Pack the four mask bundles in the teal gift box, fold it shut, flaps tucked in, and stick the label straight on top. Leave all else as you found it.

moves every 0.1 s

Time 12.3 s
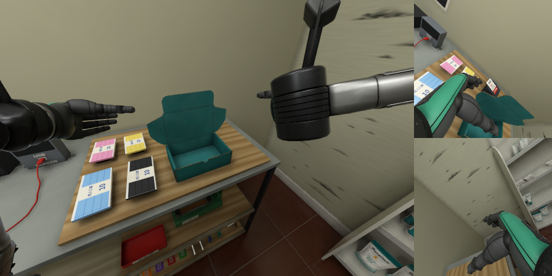C536 R548528334495532595600505504096t515488623i521606624m504606625r487607622l472604602e600493263 L445539330564529571577468444096t515512623i521394624m504394625r487393622l472396602e411594253 E495526

hold
B503498503
B511491509
B520484516
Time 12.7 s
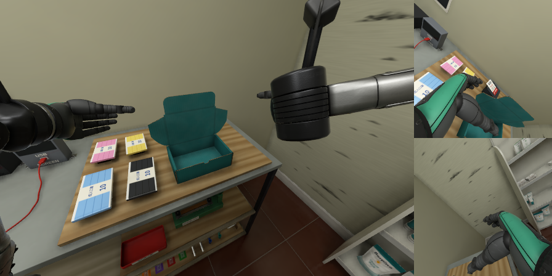C536 R548528334495531595600505504096t515488623i521606624m504606625r487607622l472604602e601494264 L445539331564528572577468444096t515512623i521394624m504394625r487393622l472396602e412595254 E495526

B528478522
B531476525
B530477525
B524481521
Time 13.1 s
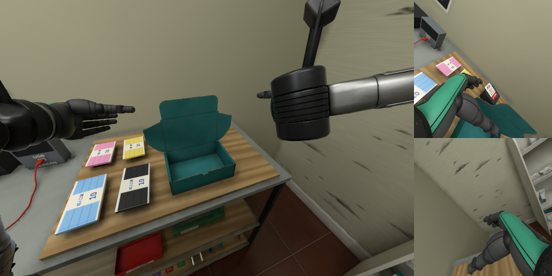C536 R548529334494532595600506504096t515488623i521606624m504606625r487607622l472604602e599493260 L445539330564529571577468444096t515512623i521394624m504394625r487393622l472396602e410594251 E495526

R497497496 B515488513
hold
hold
hold
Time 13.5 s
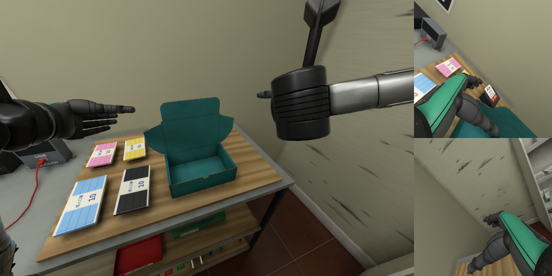C536 R548528334495531595600505504096t515488623i521606624m504606625r487607622l472604602e600493263 L445539331564528571577468444096t515512623i521394624m504394625r487393622l472396602e411595253 E495526

hold
hold
hold
hold
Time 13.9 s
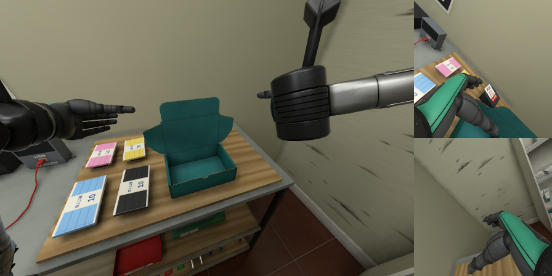C536 R548529334495532595600506504096t515488623i521606624m504606625r487607622l472604602e600493263 L445540330564529571577468444096t515512623i521394624m504394625r487393622l472396602e411594252 E495526

hold
E505502
E525508
E552516
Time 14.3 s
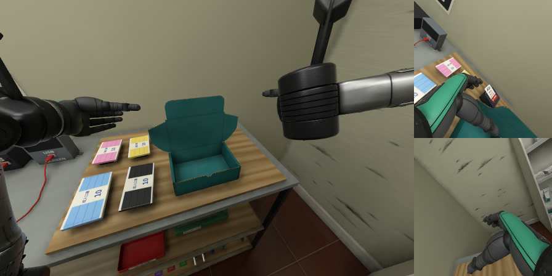C537 R553528332499532595600505499096t515488623i521606624m504606625r487607622l472604602e602493258 L450539333567529568574468440096t515512623i521394624m504394625r487393622l472396602e412594257 E498527

E570522
E567521
hold
hold
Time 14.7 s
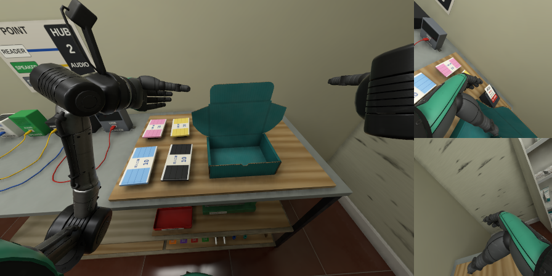C541 R578526316523532592596505474096t515488623i521606624m504606625r487607622l472604602e606491232 L478537343582529549557468424096t515512623i521394624m504394625r487393622l472396602e423592278 E513532

hold
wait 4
Li500499500
Lt500505498i500494497m500497498r500499500
Lt499512494i500487493m500490494r500494497l500497498
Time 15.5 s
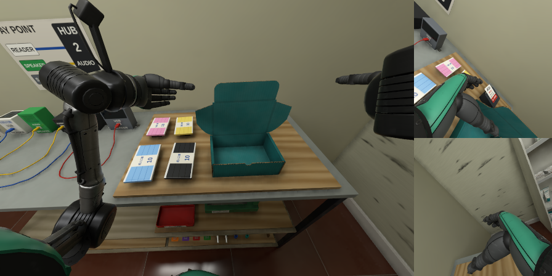C541 R579526314524532592596505473096t515488623i521606624m504606625r487607622l472604602e606491231 L479537343583529548556468423096t515515622i521393624m504392624r487392621l472395602e423592279 E513532

Lt499518489i500481488m500486491r500490494l500493495
Lt501519485i500481486m500481486r500481487l498485488
Lt500512490i500487488r500486489l498484486
Lt500506494m500491493
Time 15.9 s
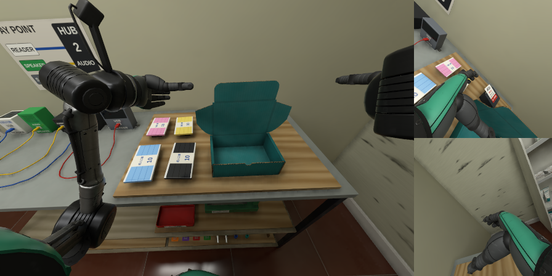C541 R579526314524532592596505473096t515488623i521606624m504606625r487607622l472604602e606491231 L479537343583529548556468423096t515535608i521372609m504372610r487374609l470380589e423592279 E513532

Lr500494494
Ll499496495
R500500501500500502500t500504501i500497501m500496500r500496500l500497502 L499501500501501501500t500496503i500505504m500504504r500504504l502504504
R501503503500500509500t500509501i500491501m500491500r500491500l500493504e512515501 L495504500504506506500t500490508i500511509m500510509r500511509l502510510
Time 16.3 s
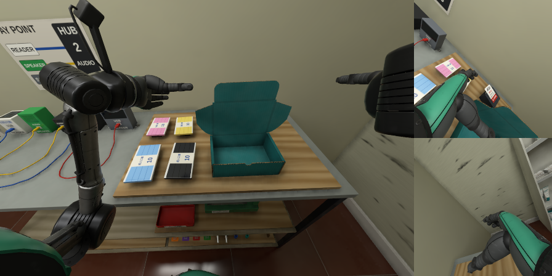C541 R579526315523532592596508473096t515491624i521603625m504604625r488604622l472603603e607491231 L479538343583529547555470422096t515534608i521373610m504372611r487373608l471380590e423593279 E513532

R503505505500500516500t500511501i500489501m500488500r500488500l500491504 L491507500507510510500t500488509i500513510m500512510r500512509l502511511
R505505506499500519500t500513500i500488500m500488500r500488500l501491504 L490509500509512511500t500490507i500513509m500513509r500512508
R504504505499499519500t500512500i500489500m500488500r500488500l500492503 L490509500509512512500t500493504i500506504m500507504r500507505l500505504
R504505505500499519500t500512500i500489500m500488500r500488500l500491502 L489510499508512512500t500496502i500506503m500506503
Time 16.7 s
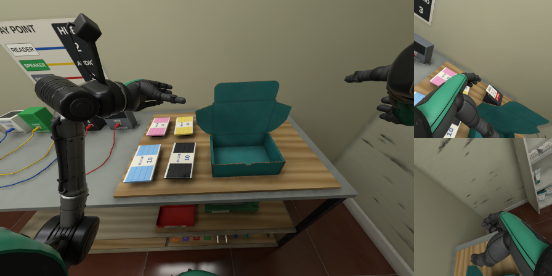C541 R580529317513538592590534473066t515507624i521587626m504588625r488588622l472591609e613499229 L475542343585539536543489411096t515522617i521387620m504386621r487387618l472390599e415594272 E513532

R504506505500499519500t500506500i500489500m500489500r500489500l500492501e513520493 L489509498509512511500t500496502i500504502m500504502r500503502
R504506505500500519500t500505500i500496500m500495500r500495500l500494500e513521494 L490510498509512511500t500495503
R505505505500500519500t500504500i500496500m500496500r500497500l500495500 L490510499508512512500t500498501i500503502m500502501
R505505506500500518500i500498500m500498500l500497500 L490510498508512512500t500506497i500499500m500500501
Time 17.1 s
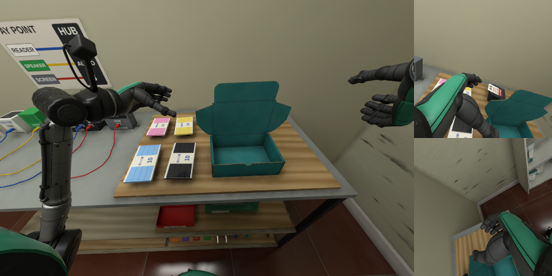C541 R582532320501540592577558474051t515513624i521579626m504579625r488580622l472582609e618507226 L470547342583549526526507404096t515517620i521391622m504390623r487389619l472392600e409595264 E513532

R504506505500499518500i500497500 L490510497509512511500t500499500i500499500
R504506505500499519500t500499500i500499500 L490510498509512511500t500491503i500504501m500502500
R504506505501500519500t500501500 L490510497509511511500t500499500i500501500m500501500
R504506505501500519500i500501500 L490510497508511511500t500501501i500499500
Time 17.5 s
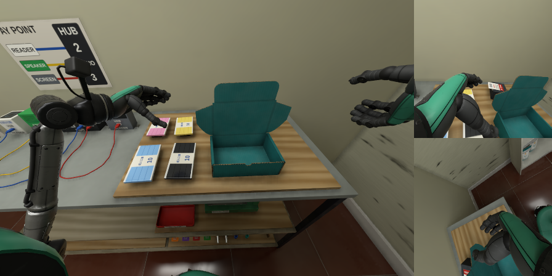C541 R583535322490538592558577475049t515514624i521578626m504578625r488579622l473581609e621513222 L466552340578560519507523403096t515516620i521392622m504390623r487389619l472392600e405594258 E513532

R505506504501500519500 L490511497508512512500t500502500m500499500
R505506504501500518500 L490511496508512512500
R504506504501500518500 L489511496509512512500
R504507504501500519500 L489511496509512511500
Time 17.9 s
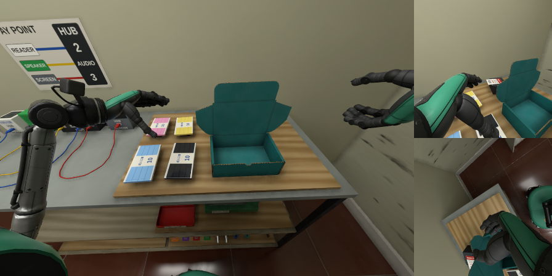C541 R584537324480532593534591476049t515515624i521578626m504578625r488579622l473581609e623519218 L461557338569570514484534407096t515516621i521390622m504390623r487389619l472392600e401593255 E513532

R504507504501500519500 L490511496508512511500
R504507504501500518500 L490511495508512512500
R504506504501500518500 L490511495509512512500
R504507504501501519500 L490511495509512512500
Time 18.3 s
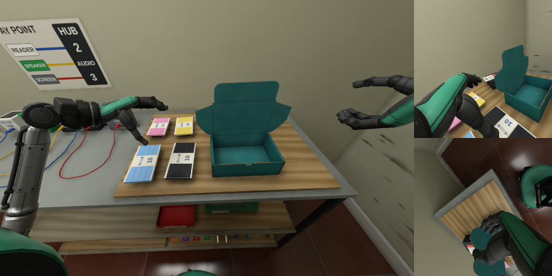C541 R586540326472524593508597477049t515515624i521578626m504578625r488579622l473581609e624525214 L456562336559580513462541417096t515516621i521390622m504390623r487389619l472392600e398592253 E513532

R504507504502501519500 L490512495508512512500
R504508504502501519500 L490512495508512512500
R504508504502502518500 L490511495508512511500
R503507503502503518500 L490511494508512511500
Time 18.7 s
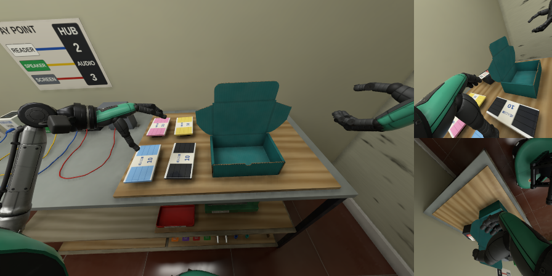C541 R587543328470514594483597480049t515515624i521578626m504578625r488579622l473581609e625529210 L452567334548587513443542429096t515516621i521390622m504390623r487389619l472392600e396590251 E513532

R503507503502503519500 L490512494508512512500
R503508503502503519500 L490512494509512512500
R503508504501503518500 L490511494509512512500
R502507504501504518500 L490511494508512511500
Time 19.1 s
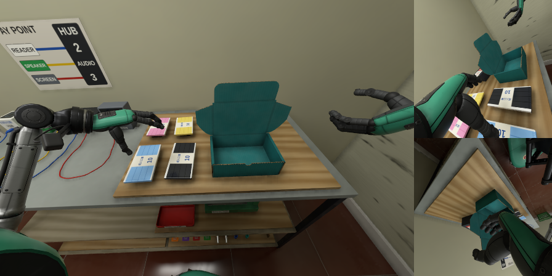C541 R588546330472503596453587484049t515515624i521578626m504578625r488579622l473581609e625532207 L447573331534592518423538449096t515516621i521390622m504390623r487389619l472392600e395589250 E513532

R502507504502505518500 L490512494508512511500
R502508503502505518500 L490512494508512512500
R502508503501505517500 L490512494508512512500
R502507504501506517500 L489512494508512512500
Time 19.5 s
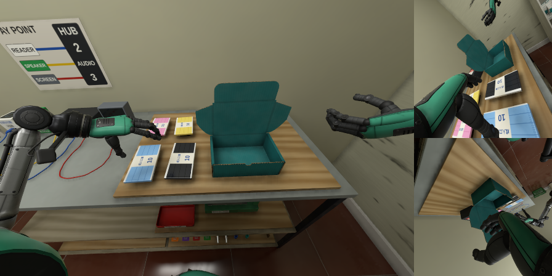C541 R590549332481495598431572490049t515515624i521578626m504578625r488579622l473581609e625535205 L442579329522594525410529469096t515516621i521390622m504390623r487389619l472392600e393588248 E513532

R502507504501506517500 L489512494508512511500
R501507504500507517500 L490511494509512511500
R501507504500508517500 L491511494509511512500
R500507504499508517500 L490512494508511512500
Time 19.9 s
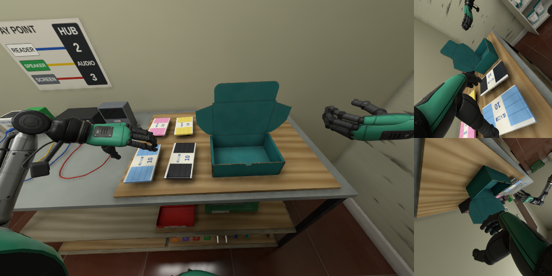C541 R591552334494491599414551499049t515515624i521578626m504578625r488579622l473581609e625536204 L437584327511593534402515488096t515516621i521390622m504390623r487389619l472392600e392587244 E513532

R501507504499508517500 L490512495508512512500
R500506504498509516500 L491513497508512512500
R500505504498508514500 L493512498507511510500
R500503502499504508500 L496507499504506505500
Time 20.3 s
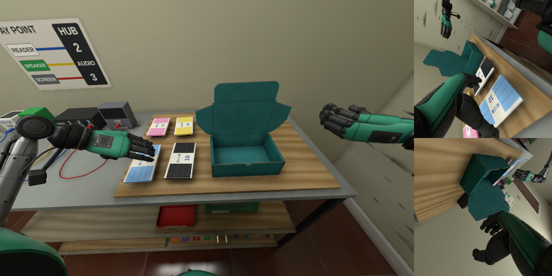C541 R591554335506493600406533508049t515515624i521578626m504578625r488579622l473581609e625537204 L433588326503590543400502505096t515516621i521390622m504390623r487389619l472392600e391586242 E513532

hold
hold
hold
R499501502499504506500 L503509504
R499503504497508513500 L505519509500500501500
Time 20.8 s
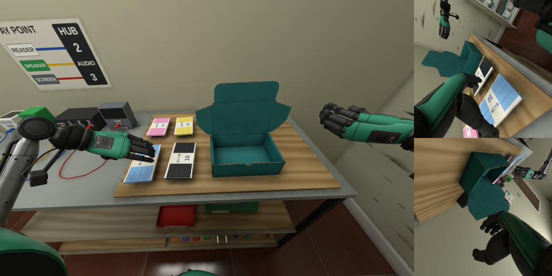C541 R592554336509494599404528511049t515515624i521578626m504578625r488579622l473581609e625537205 L434590327503590544400500506096t515516621i521390622m504390623r487389619l472392600e391587241 E513532

R500505505495510515500 L505522510
R500505505495510514500 L504519509
R500503503496508511500 L502513507
R500502502496505508500 L501508504
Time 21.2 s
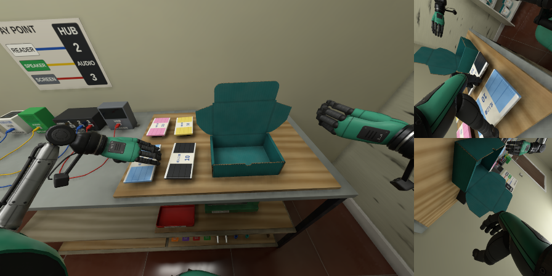C541 R592557338523504597403509523049t515515624i521578626m504578625r488579622l473581609e625537206 L435599330502590543400500506096t515516621i521390622m504390623r487389619l472392600e392587242 E513532

R500501502497504507500 L500506503
R500501502498504506500 L501506503
R500502502498504506500 L501505503
R499501502498503505500e499507501 L500504502
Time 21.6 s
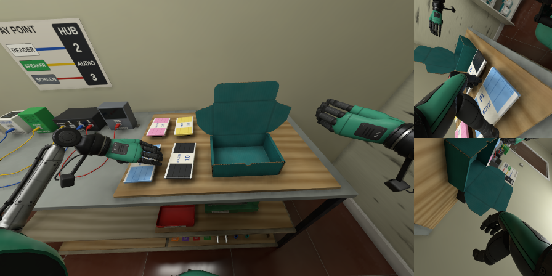C541 R592557339527510596404502527049t515515624i521578626m504578625r488579622l473581609e625538207 L436601332502590544400500506096t515516621i521390622m504390623r487389619l472392600e392588242 E513532

R500501501498503505500e499512500 L500504502e500500500
R501501501498503505500 L500504502e501501499
R502501501497504505500 L500503502
R502501501497504504500 L500504501
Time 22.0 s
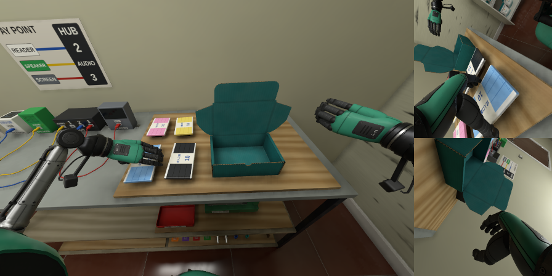C541 R593559340531517594405496532049t515515624i521578626m504578625r488579622l473581609e625543207 L436603333502590544400500506096t515516621i521390622m504390623r487389619l472392600e392588242 E513532

R501500502498503504500 L500504502
R501500501499502503500
hold
L500500500
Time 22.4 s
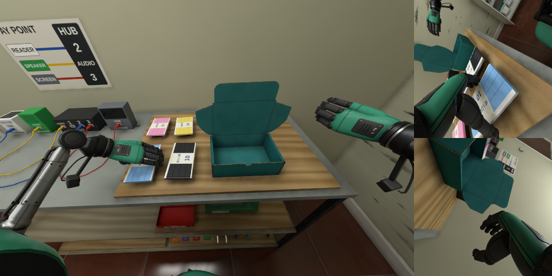C541 R593559340533520592407492535049t515515624i521578626m504578625r488579622l473581609e625544208 L436604333502590544400500506096t515516621i521390622m504390623r487389619l472392600e393588242 E513532

R500499500
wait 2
Lt502486503i500505502m500508502r500508502l500505503
Lm500515502l499508505
Lt502487503m500515502
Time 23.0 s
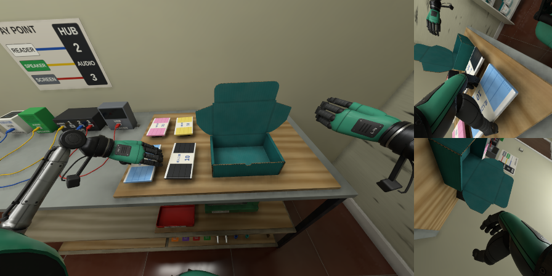C541 R593559340533520592407492535049t515515624i521578626m504578625r488579622l473581609e625544208 L436604333502590544400500506096t516509623i521392623m504395625r487394621l472395602e393588242 E513532

Lt502491502i500505502m500511500l500506503
Li500506503m500514500l501507503
Lt502492502m500515500
Li500506502m500515499l501504502
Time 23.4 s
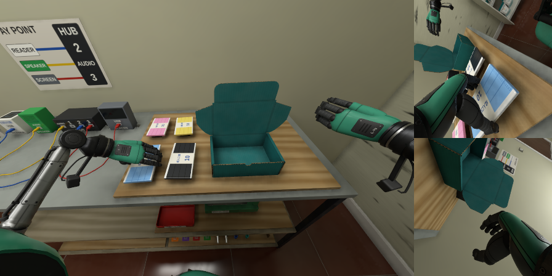C541 R593559340533520592407492535049t515515624i521578626m504578625r488579622l473581609e625544208 L436604333502590544400499506094t517509623i521396625m504405626r487397621l472405607e393588242 E513532

Li501506502m501515499l501503501
Lt500488502i501506502l500501500
hold
hold
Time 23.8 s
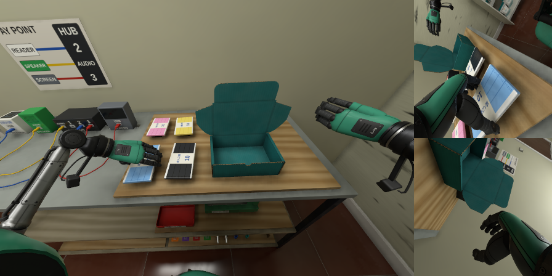C541 R593559340533520592407492535049t515515624i521578626m504578625r488579622l473581609e625544208 L436604333502590544400499506094t518511623i521397625m504407626r487397621l472407607e393588242 E513532

R500501503496504506500 L509485499499492498500i500496498m500504499l501503501
R501502505491507512500 L520471499498484497500i499494498m500506499
R502502505490508515500 L531470498497482497500m500509499
R503502505490507514500 L539478497497482497500t499489501i499504501m500515499
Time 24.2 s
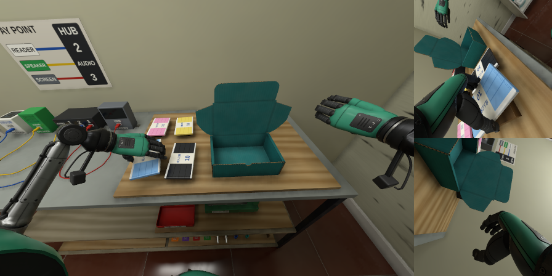C541 R594560341536531588410485542049t515515624i521578626m504578625r488579622l473581609e625546210 L441597333498591542400502491095t519508623i521392623m504403625r487397621l473410608e393588245 E513532

R503503504489507514500e499508510 L542484497498481496500t499488501i500503501
R502501504489506514500 L543487497498481496500i501505502e509504520
R503502503488505514500 L542488497497482496500e513504526
R504501503488504514500 L542488497497482496500e517504531
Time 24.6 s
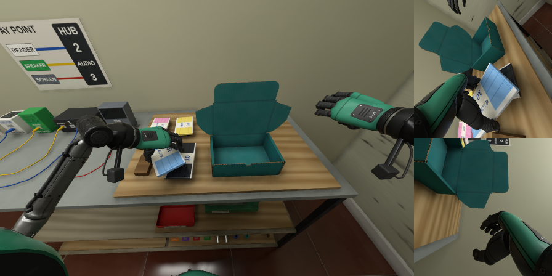C541 R595562343534555576421474555049t515515624i521578626m504578625r488579622l473581609e624548215 L461590332490593535408505461094t520507624i521392623m503403625r487397621l473410608e396589255 E513532

R504502502488503514500 L542491498497482496500i500503501e523506534
R504501502489503514500 L542491499498482496500i500505502e530507536
R506501502489502515500 L542490499498482496500i500507503e537507536
R506502501489501515500 L542491500498482496500i500509503e543506534
